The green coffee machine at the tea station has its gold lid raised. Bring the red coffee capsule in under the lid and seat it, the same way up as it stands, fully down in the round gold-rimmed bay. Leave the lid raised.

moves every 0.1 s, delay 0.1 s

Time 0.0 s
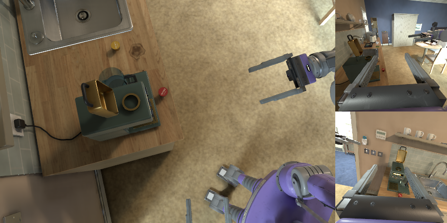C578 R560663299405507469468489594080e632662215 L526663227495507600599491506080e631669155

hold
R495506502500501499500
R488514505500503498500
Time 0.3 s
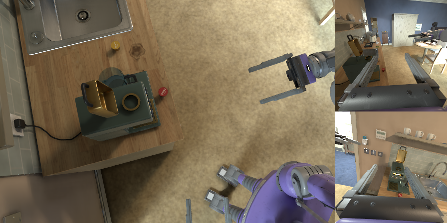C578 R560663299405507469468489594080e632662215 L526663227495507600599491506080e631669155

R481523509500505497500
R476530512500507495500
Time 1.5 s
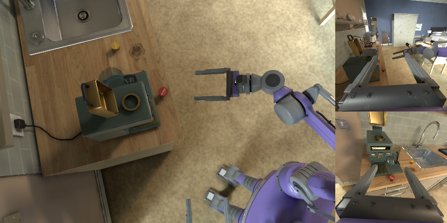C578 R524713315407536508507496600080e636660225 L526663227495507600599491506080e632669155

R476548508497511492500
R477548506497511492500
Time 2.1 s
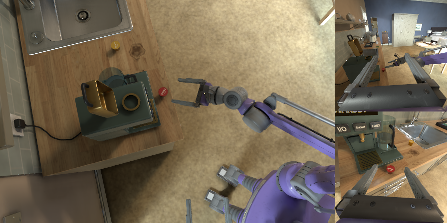C578 R507745320418551526530499595080e624662241 L526663227495507600599491506080e632669155

R482529506498505497500
R486521505
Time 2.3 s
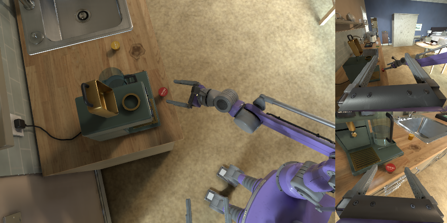C578 R503753321421554529535500594080e618664246 L526663227495507600599491506080e632669155

R492513504
R497505501
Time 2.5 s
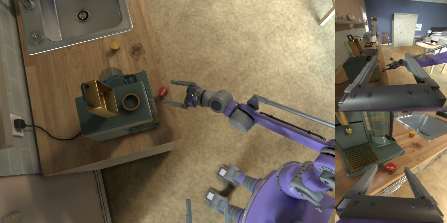C578 R500757322422555530536500593080e614666249 L526663227495507600599491506080e632669155

hold
hold
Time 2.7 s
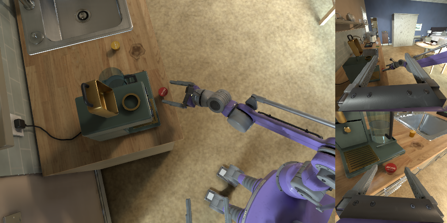C578 R500757322422555530536500593080e613667250 L526663227495507600599491506080e632669155

R499501501500500500484
R493508503
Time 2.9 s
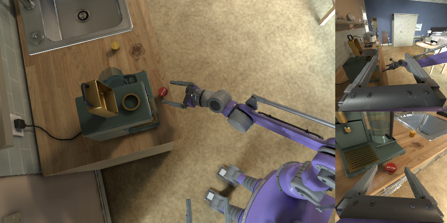C578 R500757322422555530536500593080e613666250 L526663227495507600599491506080e632669155

R487515505
R487516505500500499500
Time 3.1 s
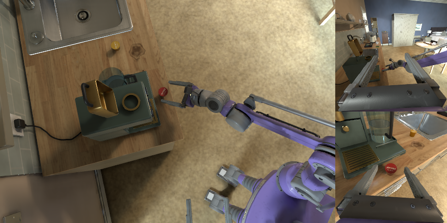C578 R498760323422555530536500593070e611667251 L526663227495507600599491506080e631669155

R490514504
R494508502
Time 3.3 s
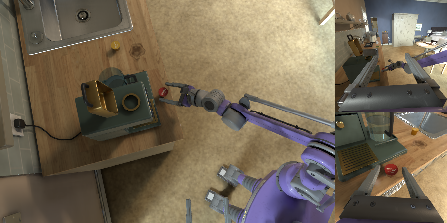C578 R495763324422555530536500593064e607669254 L526663227495507600599491506080e632669155

R497503501
hold
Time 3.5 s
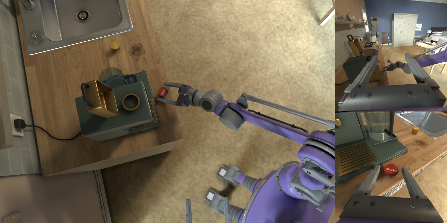C578 R494764324422555530536500593064e606671255 L526663227495507600599491506080e632669155

hold
R500500500500500500472
hold
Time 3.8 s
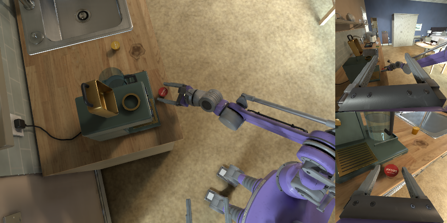C578 R494765324422555530536500593064e605671255 L526663227495507600599491506080e632669155

R500501501
hold
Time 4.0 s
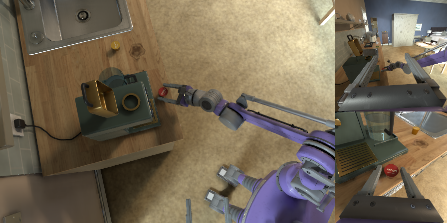C578 R494765324422555530536500593047e605671255 L526663227495507600599491506080e631669155

hold
hold
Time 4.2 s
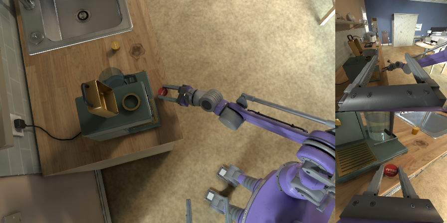C578 R494765324422555530536500593040e605671255 L526663227495507600599491506080e631669155

R500501500500500500495
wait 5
R501491499
R501480499
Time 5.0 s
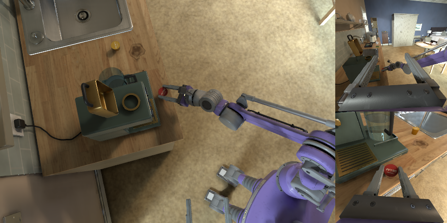C578 R494765324422555530536500593040e605671255 L526663227495507600599491506080e632669155

R501469497
R502461495501499500500
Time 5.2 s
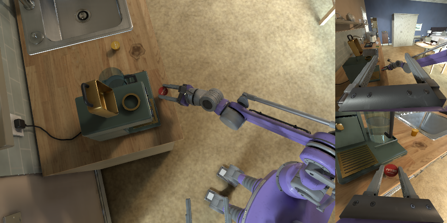C578 R494760324422555530536500593040e607669253 L526663227495507600599491506080e631669155

R502455493501498500500
R502452492500498501500
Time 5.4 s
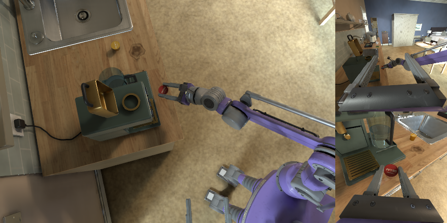C578 R494752323422556530535499594040e612667250 L526663227495507600599491506080e631669155

R502451491500497501500
R502450491500497501500
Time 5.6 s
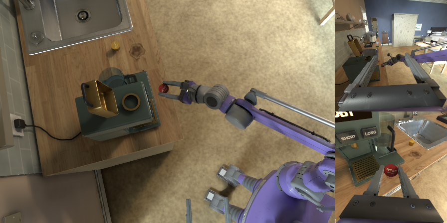C578 R495741321422556528534499594040e617664246 L526663227495507600599491506080e631669155

R501450490500497501500
R499450489500497501500
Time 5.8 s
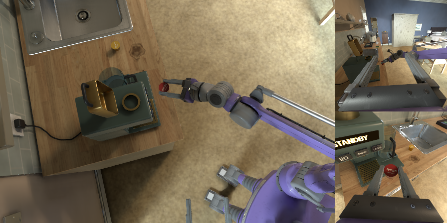C578 R495730319421556526532500595040e622663242 L526663227495507600599491506080e631669155

R496451489500497500500
R493452488500497500500
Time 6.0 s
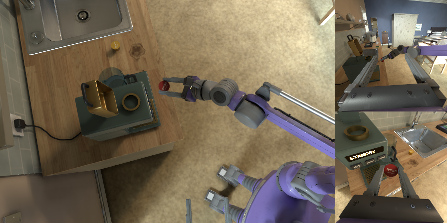C578 R496719317421555525529500596040e625662239 L526663227495507600599491506080e631669155

R488457487500497501500
R485464487500497501500
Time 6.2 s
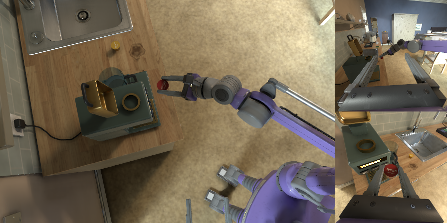C578 R494708314420556523527500596040e627661238 L526663227495507600599491506080e631669155

R484475489500498501500
R484484490500498501500
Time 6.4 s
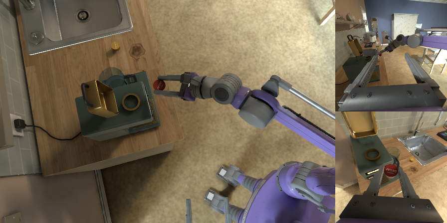C578 R491700311420556521525500597040e626661238 L526663227495507600599491506080e631669155

R490492494
hold
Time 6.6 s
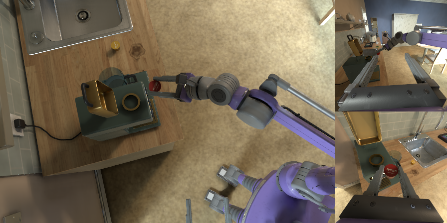C578 R488696309419555520524500597040e625662239 L526663227495507600599491506080e632669155

hold
hold
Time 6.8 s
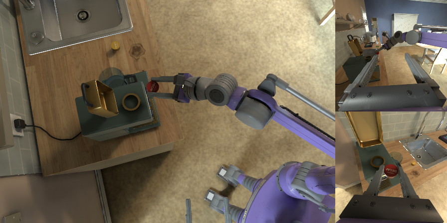C578 R487695308419555520524500597040e624662239 L526663227495507600599491506080e632669155

R492498496500499500500
R483496492500498500500
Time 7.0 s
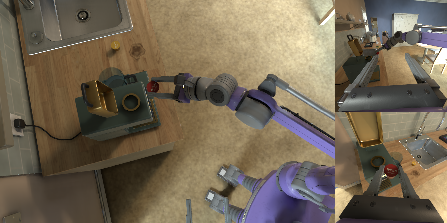C578 R487695309419555520524500597040e624662239 L526663227495507600599491506080e632669155

R476497488500498500500
R471500486500497500500
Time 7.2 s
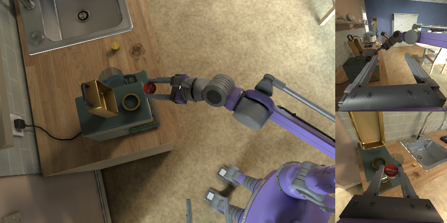C578 R483694307419555518522500598040e622662240 L526663227495507600599491506080e632669155

R470505486500497501500
R472509487500497501500
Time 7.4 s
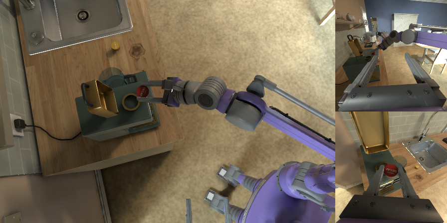C578 R477694303418555517520500598040e618663242 L526663227495507600599491506080e632669155

R480513490
R489516494
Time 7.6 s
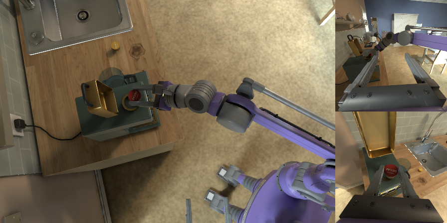C578 R471696300418555515518500598040e615665244 L526663227495507600599491506080e632669155

R495515497
R499511500
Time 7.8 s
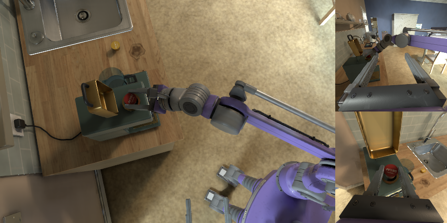C578 R468700299418555515517500598040e613665244 L526663227495507600599491506080e632669155

R500507501
R500505500
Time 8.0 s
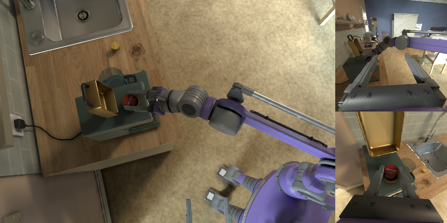C578 R468703299417555515517500598040e613665244 L526663227495507600599491506080e632669155

hold
hold
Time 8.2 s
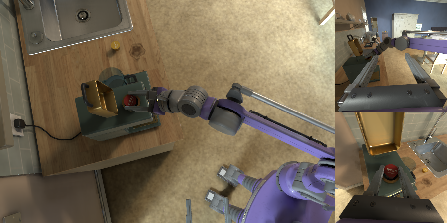C578 R468703299417554515518500598040e613665244 L526663227495507600599491506080e631669155

R500500500
hold
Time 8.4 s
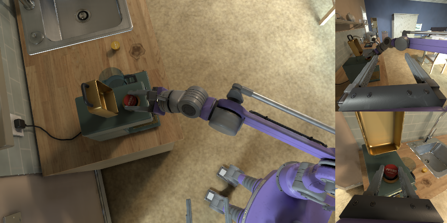C578 R468703299417554515518500598040e613665244 L526663227495507600599491506080e632669155

R500500500500500500500
hold
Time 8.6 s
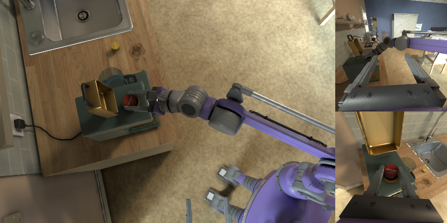C578 R468703299417554515517500598040e613665244 L526663227495507600599491506080e632669155

R500500500500500500515
hold
hold
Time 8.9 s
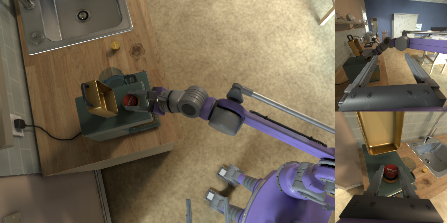C578 R468703299417554515517500598040e613665244 L526663227495507600599491506080e631669155

hold
hold
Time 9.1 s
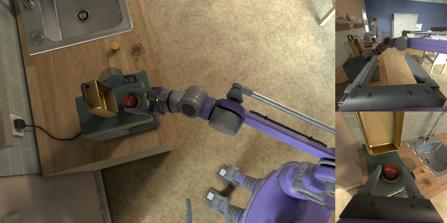C578 R468703299417554515517500598055e613665244 L526663227495507600599491506080e631669155

hold
R503498500
R509493498
R517487496500500499525
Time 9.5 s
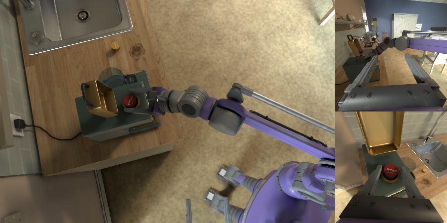C578 R468703299417554515517500598055e613665244 L526663227495507600599491506080e631669155

R525480495
R532473494
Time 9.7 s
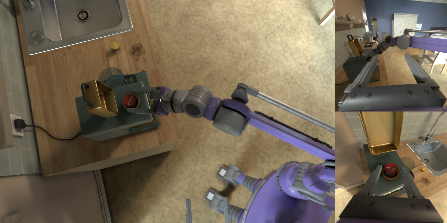C578 R472700298418555515518500598055e616664243 L526663227495507600599491506080e631669155

R537470493
R537471493
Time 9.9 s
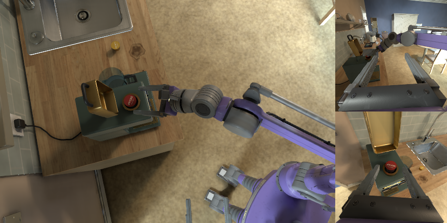C578 R479694297418555515517500598074e622662240 L526663227495507600599491506080e631669155

R530477494
R519485496
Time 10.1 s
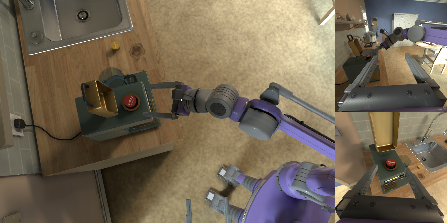C578 R487688296418555515518500598080e629661237 L526663227495507600599491506080e631669155

R508494499
hold
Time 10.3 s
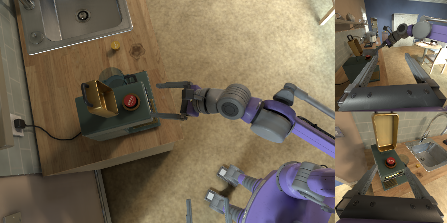C578 R492684295418555515518500598080e632661235 L526663227495507600599491506080e631669155

hold
hold
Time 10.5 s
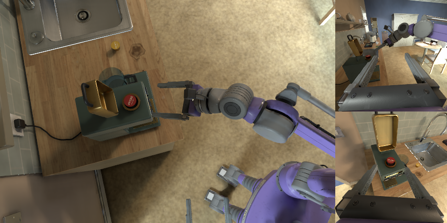C578 R492684295418555515518500598080e633660234 L526663227495507600599491506080e631669155

R500500499
hold
R500500500
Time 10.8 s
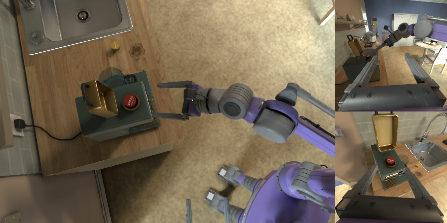C578 R492684295418555515518500598080e633660234 L526663227495507600599491506080e632669155

hold
hold
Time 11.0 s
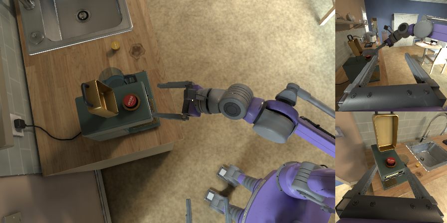C578 R492684294418555515517500598080e633660234 L526663227495507600599491506080e632669155

hold
hold
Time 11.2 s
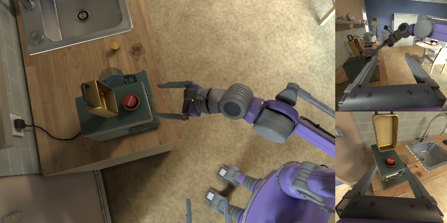C578 R492684295418555515517500598080e633660234 L526663227495507600599491506080e631669155

hold
hold
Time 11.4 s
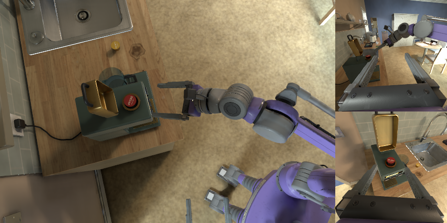C578 R492684295418555515517500598080e633660234 L526663227495507600599491506080e631669155

hold
hold
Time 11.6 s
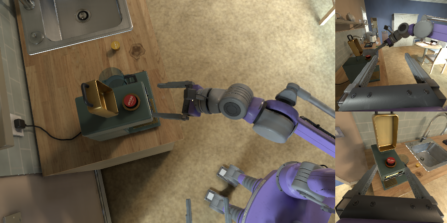C578 R492684295418555515517500598080e633660234 L526663227495507600599491506080e631669155

done
